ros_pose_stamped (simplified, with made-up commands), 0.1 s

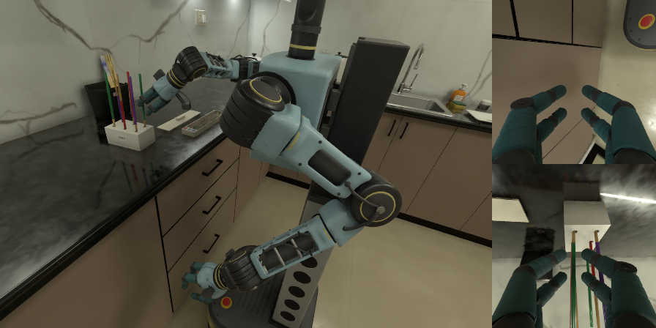R 514 28 996, 70 17 -70, -19 98 6, 19, tips 19 -17 131, 19 18 131, -19 18 131, -19 -18 131. L 166 299 629, 64 -1 -77, -77 0 -64, 20, tips 19 18 131, 19 -18 131, -19 -18 131, -19 18 131. Base. Camera -65 611 1283, 29 -79 -53, -91 -40 9
right_pose: {position: {x: 0.5136, y: 0.0275, z: 0.9955}, orientation: {x: -0.075, y: 0.918, z: 0.062, w: 0.385}}
right_gripper: {position: 0.0190}
right_thumb: {thumb_x: 0.0186, thumb_y: -0.0174, thumb_z: 0.1311}
right_index: {index_x: 0.0186, index_y: 0.0178, index_z: 0.1312}
right_middle: {middle_x: -0.0186, middle_y: 0.0184, middle_z: 0.1310}
right_ring: {ring_x: -0.0186, ring_y: -0.0182, ring_z: 0.1311}
left_pose: {position: {x: 0.1664, y: 0.2988, z: 0.6286}, orientation: {x: -0.664, y: 0.665, z: -0.244, w: 0.237}}
left_gripper: {position: 0.0200}
left_thumb: {thumb_x: 0.0186, thumb_y: 0.0182, thumb_z: 0.1314}
left_index: {index_x: 0.0186, index_y: -0.0180, index_z: 0.1310}
left_middle: {middle_x: -0.0186, middle_y: -0.0180, middle_z: 0.1310}
left_ring: {ring_x: -0.0186, ring_y: 0.0184, ring_z: 0.1313}
base: {forward: 0.0000, left: 0.0000, turn_left: 0.000}

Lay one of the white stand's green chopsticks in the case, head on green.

right_pose: {position: {x: 0.5177, y: 0.0273, z: 0.9949}, orientation: {x: -0.074, y: 0.917, z: 0.065, w: 0.387}}
right_gripper: {position: 0.0104}
right_thumb: {thumb_x: 0.0186, thumb_y: -0.0124, thumb_z: 0.1312}
right_index: {index_x: 0.0186, index_y: 0.0128, index_z: 0.1312}
right_middle: {middle_x: -0.0186, middle_y: 0.0134, middle_z: 0.1310}
right_ring: {ring_x: -0.0186, ring_y: -0.0132, ring_z: 0.1311}
left_pose: {position: {x: 0.1663, y: 0.2988, z: 0.6285}, orientation: {x: -0.665, y: 0.665, z: -0.244, w: 0.237}}
left_gripper: {position: 0.0205}
left_thumb: {thumb_x: 0.0186, thumb_y: 0.0184, thumb_z: 0.1314}
left_index: {index_x: 0.0186, index_y: -0.0184, index_z: 0.1306}
left_middle: {middle_x: -0.0186, middle_y: -0.0184, middle_z: 0.1305}
left_ring: {ring_x: -0.0186, ring_y: 0.0181, ring_z: 0.1314}
base: {forward: 0.0000, left: 0.0001, turn_left: 0.000}
